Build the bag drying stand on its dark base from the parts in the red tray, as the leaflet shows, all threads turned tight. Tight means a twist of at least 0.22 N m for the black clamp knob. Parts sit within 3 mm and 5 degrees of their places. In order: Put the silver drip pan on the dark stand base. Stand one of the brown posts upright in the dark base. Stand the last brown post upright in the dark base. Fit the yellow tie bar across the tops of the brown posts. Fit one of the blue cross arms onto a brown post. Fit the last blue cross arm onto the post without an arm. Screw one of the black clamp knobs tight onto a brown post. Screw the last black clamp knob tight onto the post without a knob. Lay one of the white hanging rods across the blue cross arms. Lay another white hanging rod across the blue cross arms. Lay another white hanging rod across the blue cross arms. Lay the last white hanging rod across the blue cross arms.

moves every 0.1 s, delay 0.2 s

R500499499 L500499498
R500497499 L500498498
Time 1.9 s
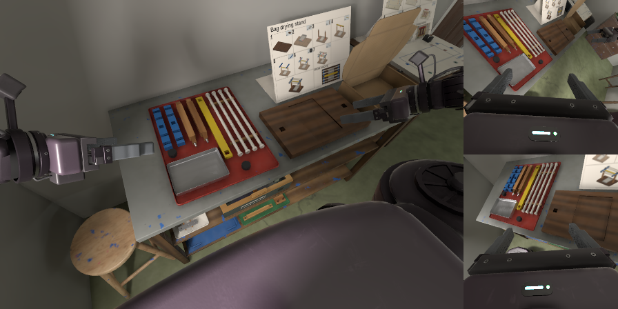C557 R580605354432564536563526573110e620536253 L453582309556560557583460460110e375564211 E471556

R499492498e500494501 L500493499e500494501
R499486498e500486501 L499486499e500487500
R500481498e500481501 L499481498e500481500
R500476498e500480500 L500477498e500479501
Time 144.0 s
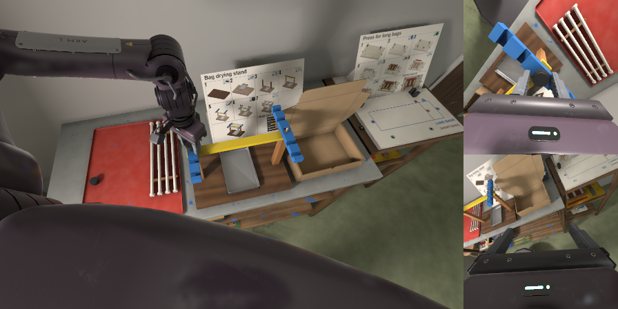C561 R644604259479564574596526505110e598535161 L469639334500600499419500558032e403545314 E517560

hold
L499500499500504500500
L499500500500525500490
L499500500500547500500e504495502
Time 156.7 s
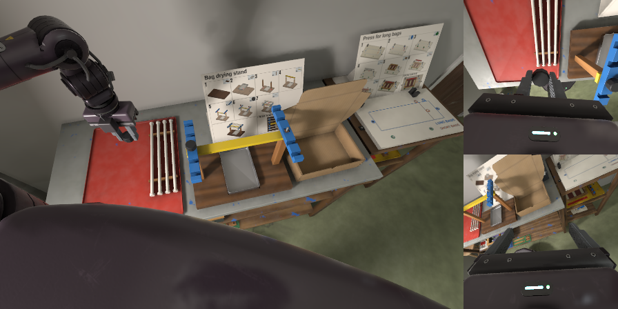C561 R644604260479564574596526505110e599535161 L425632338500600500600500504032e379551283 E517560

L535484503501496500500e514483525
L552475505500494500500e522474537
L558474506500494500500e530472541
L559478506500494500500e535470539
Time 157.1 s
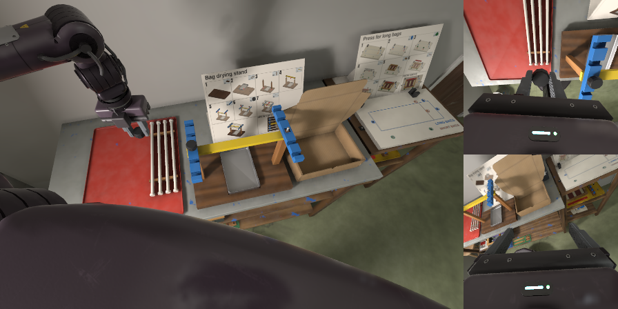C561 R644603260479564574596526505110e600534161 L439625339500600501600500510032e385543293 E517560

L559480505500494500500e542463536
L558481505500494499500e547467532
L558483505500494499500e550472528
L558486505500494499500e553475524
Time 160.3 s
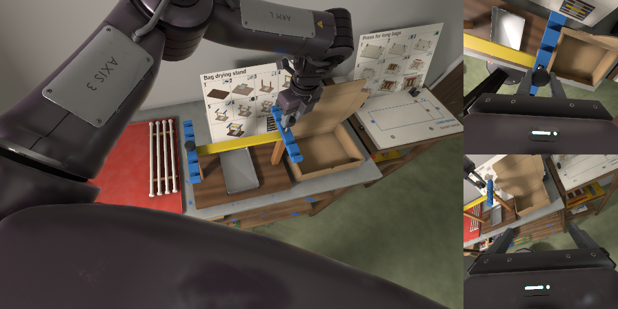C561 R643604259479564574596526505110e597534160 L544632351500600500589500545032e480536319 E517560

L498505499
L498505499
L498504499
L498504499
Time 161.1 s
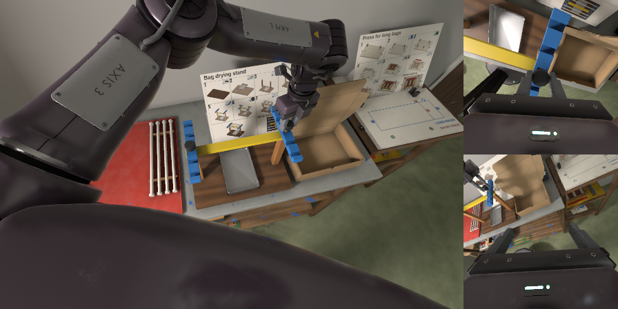C561 R643604259479564574596526505110e597534160 L544636351500600499589500545032e480540319 E517560

L498505499
L499505499
L498499499
hold
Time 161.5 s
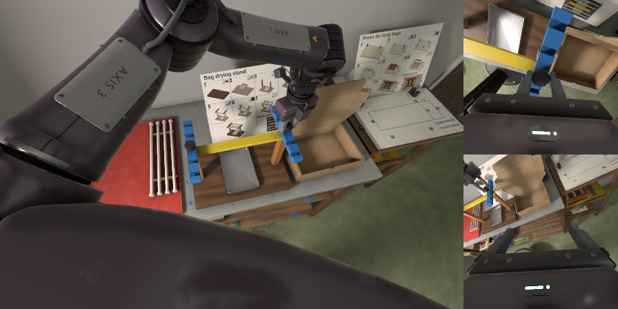C561 R644604259479564574596526505110e598534161 L544638351500600500589500545032e481541319 E517560

L499499499
hold
hold
hold
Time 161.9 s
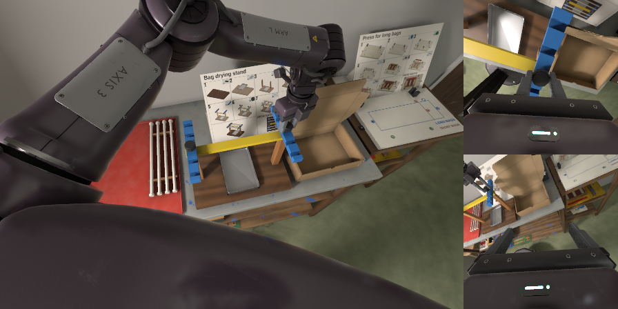C561 R644604259479564574596526505110e597534160 L544638351500600500589500545032e481541319 E517560

L498500499500522500500
L498500499500545500500
L498500498500553500500e504496497
L498500499500553500500e502501499
L498500499500553500500e503503499
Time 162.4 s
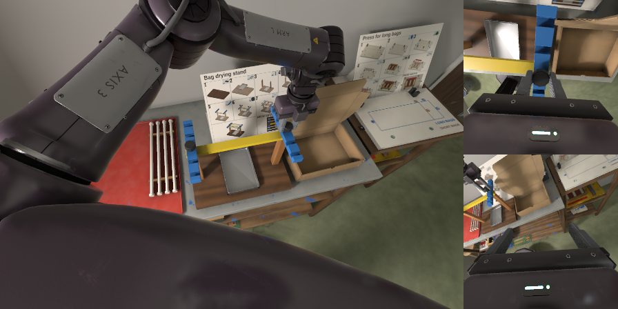C561 R644604259479564574596526505110e597534161 L544638351500600500600500502032e482538318 E517560

L498500499499553500500e502501499
L498500499500553500500e502501499
L498500499500553500500e503503499
L498500499500553500500e503503499
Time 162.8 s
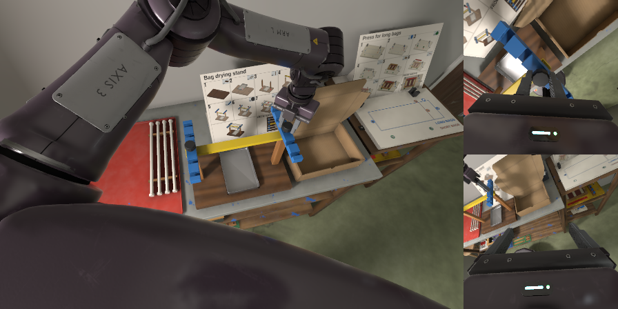C561 R643604259479564574596526505110e597534160 L544638351500600500562500422032e481538318 E517560

L498500499500554500500e504501498
L498500499500553500500e504501498
L498500499500553500500e505503498
L498500499499554500500e504501498
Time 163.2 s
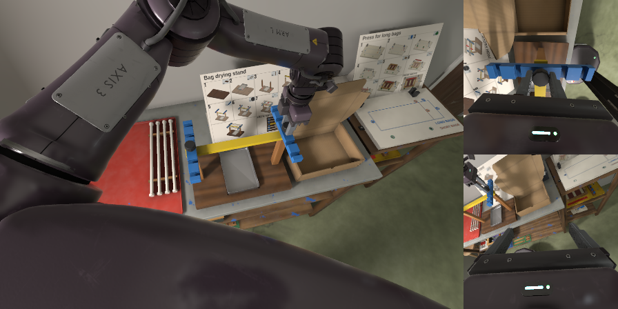C561 R643604259479564574596526505110e597534161 L544638351500600500495500400032e481538319 E517560

L498500499500553500500
L498500499500553500500
L498500499500554500500
L498500499500553500500e508491493
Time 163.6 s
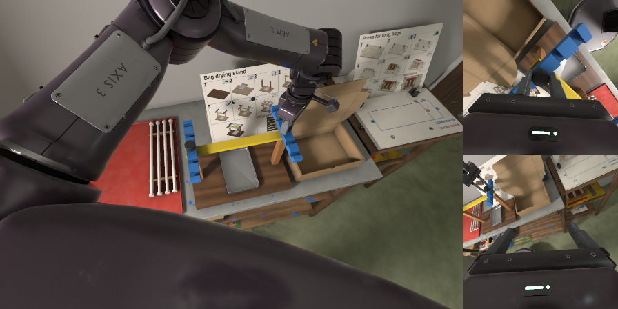C561 R644604259479564574596526505110e597534160 L544638351500600500424500435032e482535317 E517560

L498500499500549500500
L498500499500531500500
hold
hold
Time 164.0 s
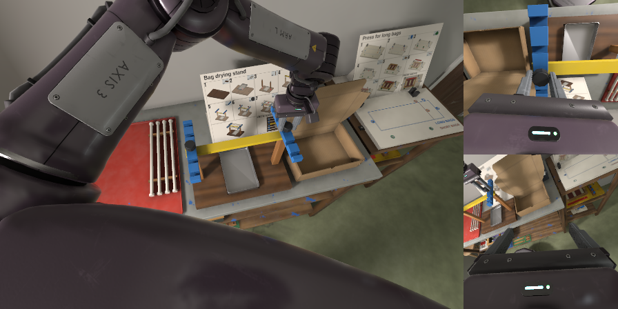C561 R643604259479564574596526505110e597534161 L544638351500600500400500507032e484530315 E517560

hold
L498500499500500500511
hold
hold
hold
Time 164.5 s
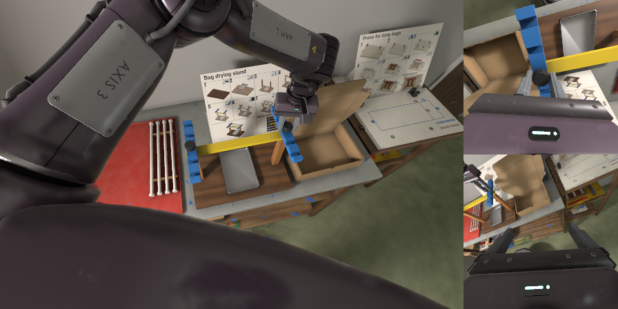C561 R643604259479564574596526505110e597534160 L544638351500600500400500509032e484530315 E517560

hold
hold
L499499499500486500500
L499499499500463500500
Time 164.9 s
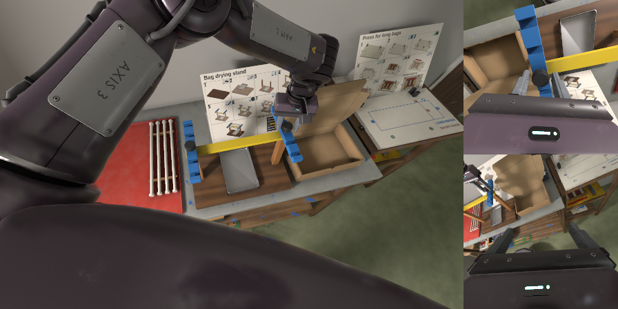C561 R643604259479564574596526505110e597534160 L543638351500600500400500506043e484530315 E517560

L499500499500448500500
L499499499500444500500
L498499499500443500500e495520507
L498499499500443500500
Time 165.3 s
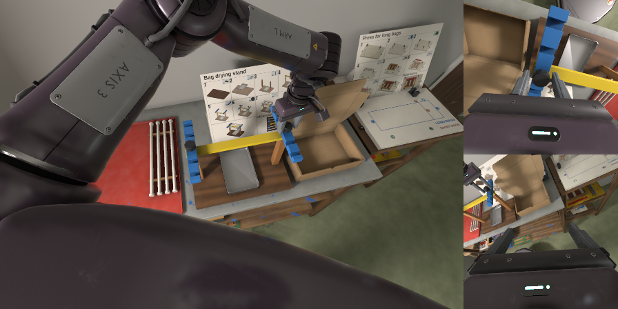C561 R643604259479564574596526505110e597534160 L544638351500600500418500442043e482535317 E517560

L498500499500443500500
L499499499500443500500
L498499499500443500500
L498499499500443500500
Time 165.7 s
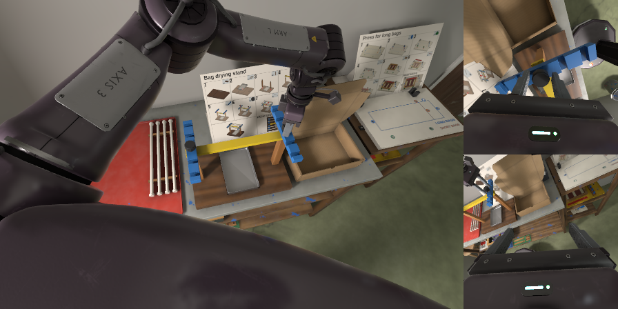C561 R643604259479564574596526505110e597534160 L544638351500600500504500400043e480543320 E517560

L498500499500443500500e502508500
L499500499501443500500e504503498
L499499498501443500500e503501499
L498499498500443500500e503500499
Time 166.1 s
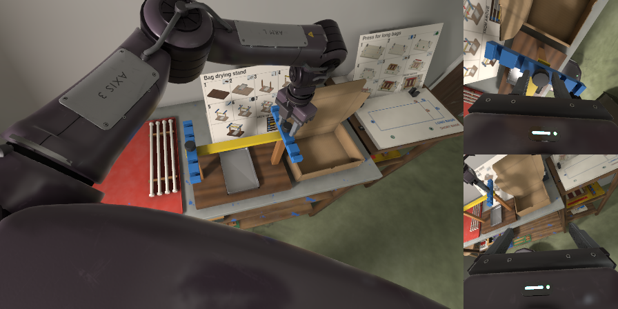C561 R644604259479564574596526505110e597534160 L544638351500600500580500439043e479546320 E517560

L498499499500442500500e504501499
L498499499500442500500e504501498
L498499499500443500500e505499497
L499499499500443500500e505502498
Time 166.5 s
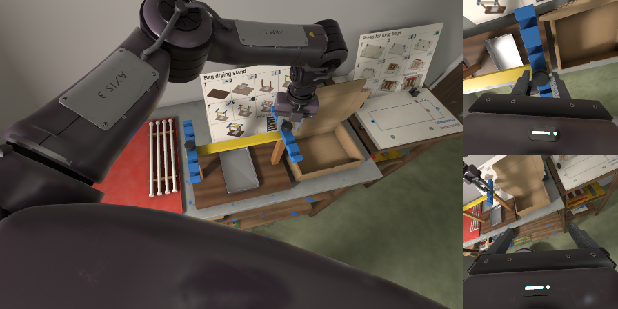C561 R644604259479564574596526505110e597534160 L544638351500600500599500513043e479546321 E517560

L499499499500443500500e504503499
L498500498500443500500e503503499
L498499499500443500500e504499498
L498499499500443500500e504499499
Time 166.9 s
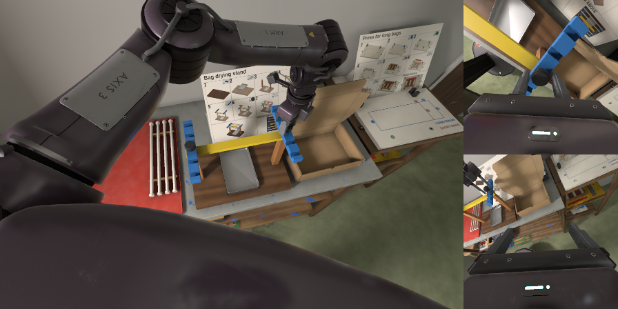C561 R644604259479564574596526505110e597534160 L544638351500600500544500590043e479547320 E517560

L498499499500443500500e503502499
L498500499500442500500e503504499
L498499499500443500500e503501499
L498499499500443500500e504498498
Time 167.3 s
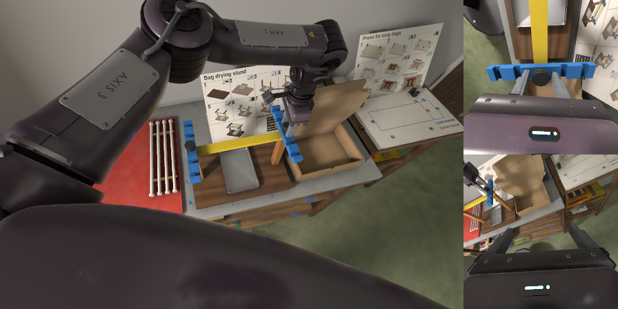C561 R643604259479564574596526505110e597534160 L544638351500600500468500595043e479546321 E517560

L498499498500456500485
L499499498500479500500
hold
hold
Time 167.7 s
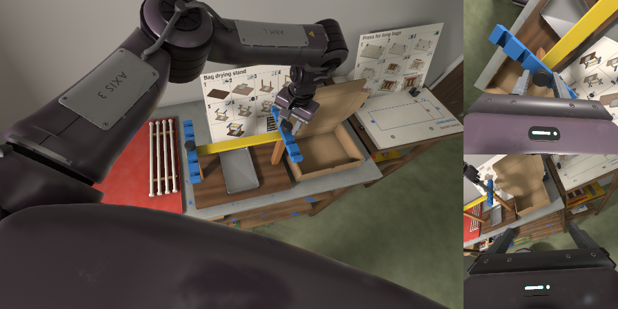C561 R644604259479564574596526505110e597534160 L544638351500600500419500558043e479547321 E517560

hold
hold
L498500499500513500500
L498500499500537500493e504491498
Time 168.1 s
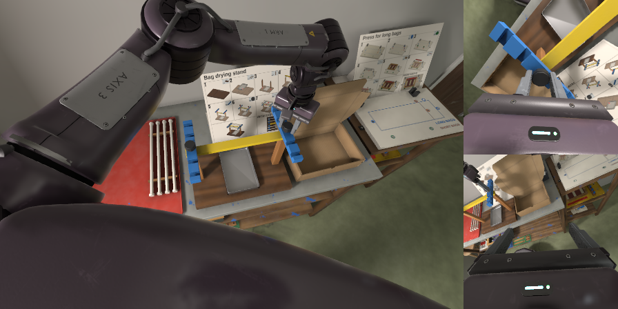C561 R644604259479564574596526505110e597534160 L544638351500600500419500558033e479547320 E517560

L498500499500552500504
L498500499500557500500
L498500499500557500500e507487495
L498500499500557500500
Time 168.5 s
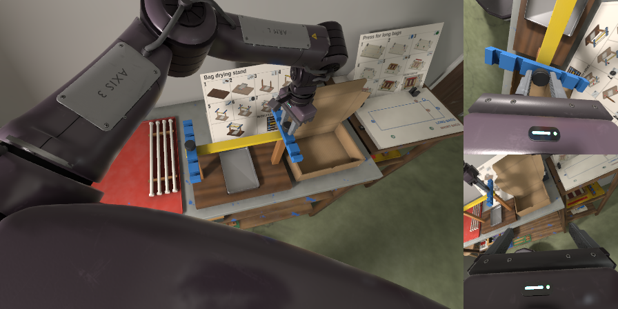C561 R644604259479564574596526505110e597534161 L544638351500600500487500599033e480542320 E517560

L498500499500557500500e504495497
L498500499500557500500e502501499
L498500499500557500500e502501499
L498500499500558500500e503503499
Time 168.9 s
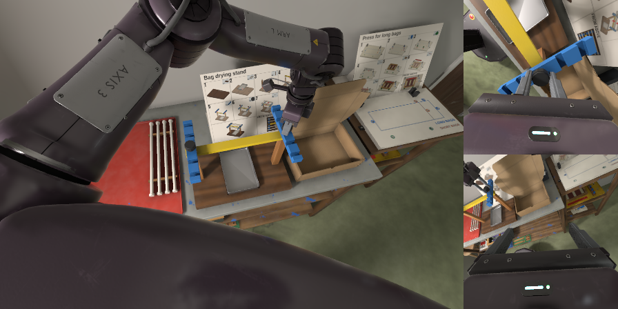C561 R643604259479564574596526505110e597534161 L544638351500600500559500581033e481539319 E517560

L498500499499558500500e503504499
L498500499499557500500e502502499
L498500499500557500500e504501498
L498500499500557500500e504500498
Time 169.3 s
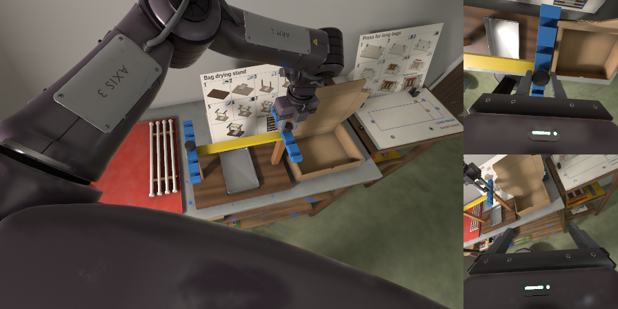C561 R644604259479564574596526505110e597534160 L544638351500600500600500505033e481539319 E517560

L499500499500557500500e502501499
L499500499500558500500e503504499
L498500499499557500500e503504499
L498500499499557500500e502501499
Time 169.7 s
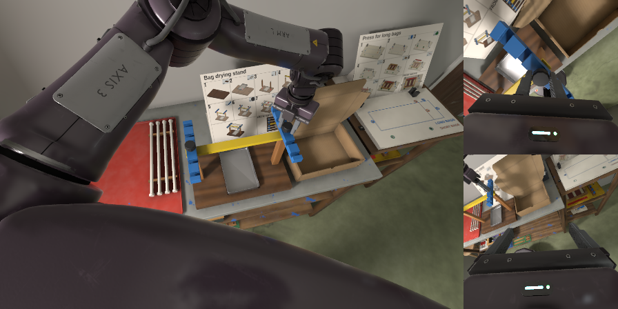C561 R644604259479564574596526505110e597534160 L544638351500600500559500419033e481538319 E517560

L499500498500558500500e504501498
L499500498500558500500e503503499
L498500499499557500500e503503499
L498500499499557500500e504502498
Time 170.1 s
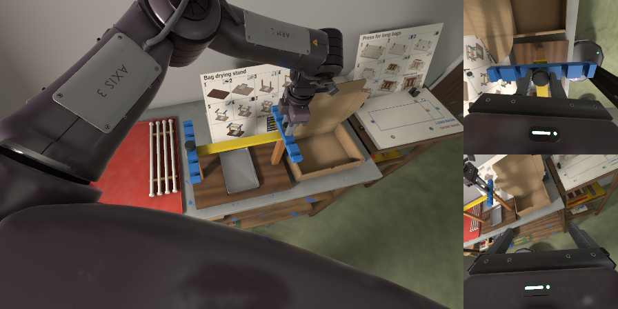C561 R644604259479564574596526505110e597534161 L544639351500600501474500403033e481539319 E517560

L499500498500558500500e505499497
L499500498500558500500
L498500499499555500500
L498500499499550500500
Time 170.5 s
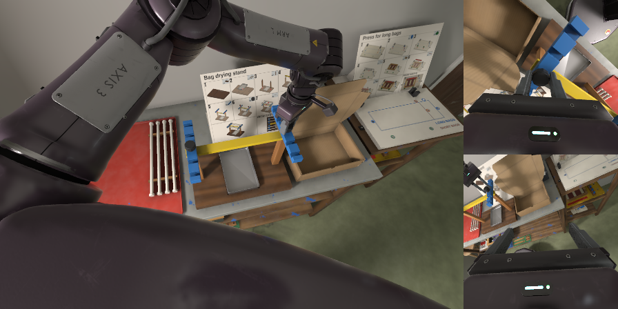C561 R644604259479564574596526505110e598534160 L544639351500600501414500449033e482536318 E517560

L499500498500543500500e511487490
L498500499500526500500
L498500499500509500500
hold
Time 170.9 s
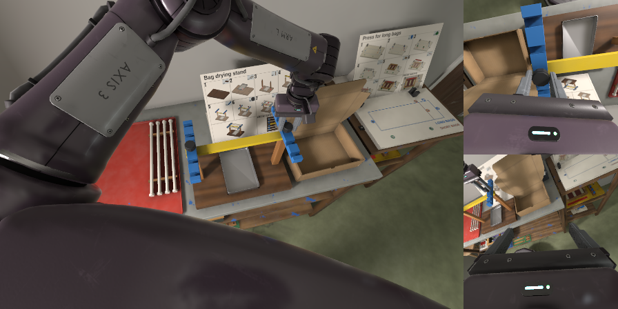C561 R644604259479564574596526505110e597534161 L544638351500600500400500508033e485531315 E517560

hold
L498500499500499500510
hold
hold
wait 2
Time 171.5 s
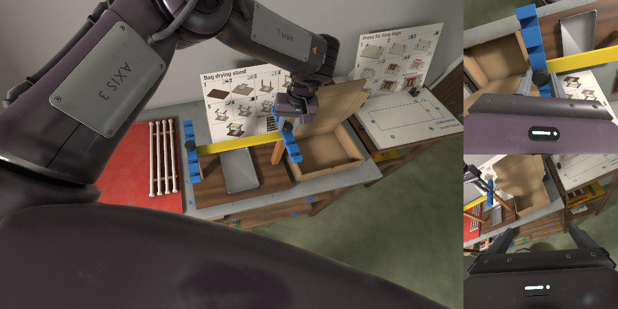C561 R643604259479564574596526505110e597534160 L544638351500600500400500509033e485531315 E517560

hold
L498499499500487500500
L498499499500463500500
L499499499500448500500
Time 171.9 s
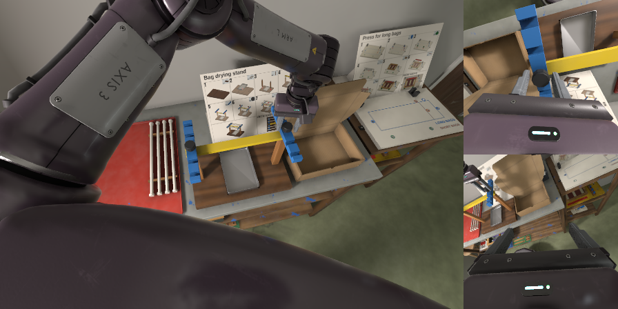C561 R643604259479564574596526505110e597534160 L544639351500600500400500506043e484531315 E517560

L499499500500444500500
L499499499500443500500e495520507
L498499499501443500500
L498499499501443500500
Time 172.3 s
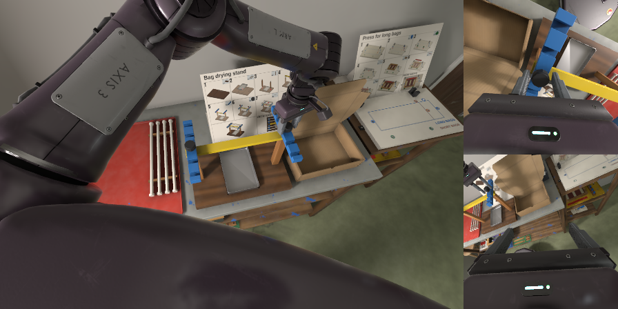C561 R643604259479564574596526505110e597534160 L544639351500600500425500434043e481538318 E517560

L499499499500443500500
L498499499500443500500
L498499499500443500500
L498500499500443500500e502510500
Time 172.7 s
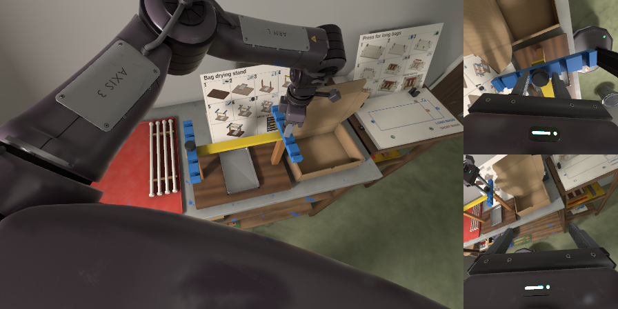C561 R643604259479564574596526505110e597534160 L544639351500600500515500401043e480545320 E517560

L498500499500443500500e504502498
L499499498500443500500e504500499
L499499498501443500500e504501497
L498500499501443500500e503502498
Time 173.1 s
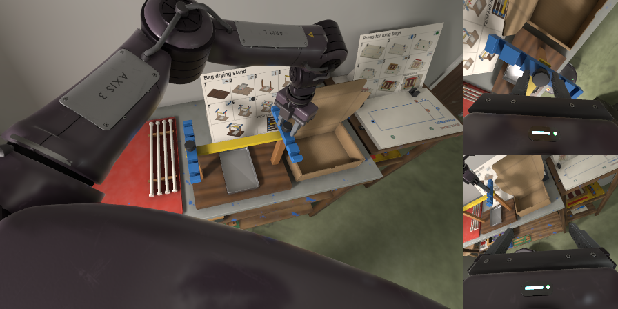C561 R643604259479564574596526505110e597534160 L543639351500600500580500440043e479547320 E517560

L498499499500443500500e504500498
L498499499500442500500e504500499
L499499499500442500500e505500498
L498499499500443500500e504503498
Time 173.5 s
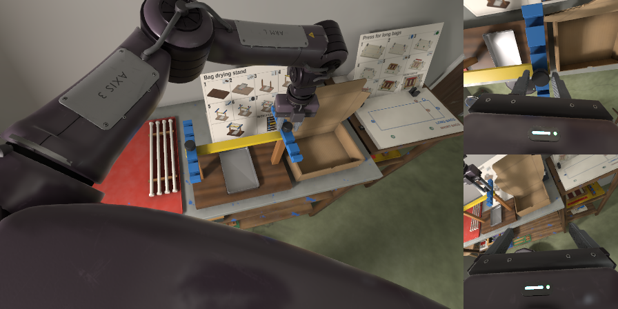C561 R643604259479564574596526505110e597534160 L543638351500600500597500523043e479546320 E517560

L498499499500443500500e503503499
L498499499500443500500e503501500
L498499498500443500500e503499499
L498500498500443500500e503501499
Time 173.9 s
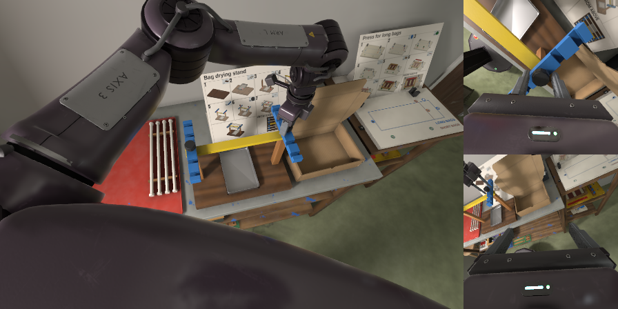C561 R643604259479564574596526505110e597534160 L544639351500600500534500594043e479547320 E517560

L498499499500443500500e503503499
L498499499500442500500e503502499
L499500499500442500500e505499498
L499499499500456500485
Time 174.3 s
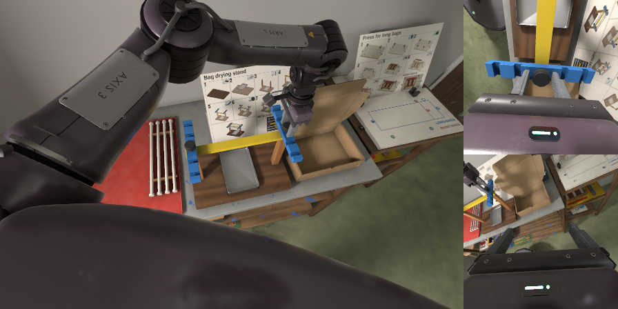C561 R644604259479564574596526505110e597534160 L543639351500600500448500586043e479547321 E517560

L498498499500479500500
hold
hold
hold
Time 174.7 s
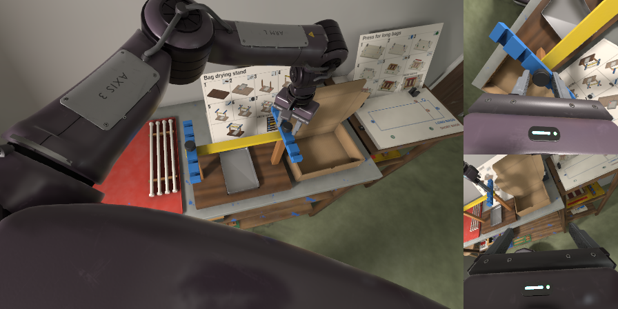C561 R643604259479564574596526505110e597534160 L543639351500600500418500558041e479547321 E517560

hold
L499500499500514500500
L499500499500537500495e506490497
L499500499500552500500
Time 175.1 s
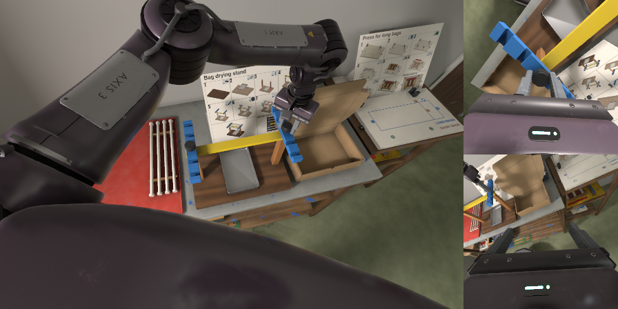C561 R644604259479564574596526505110e597534160 L544639351500600500429500571032e480547320 E517560

L499500499500557500500
L499500499500557499500
L499500498500557499500
L499500498500557500500e504494497
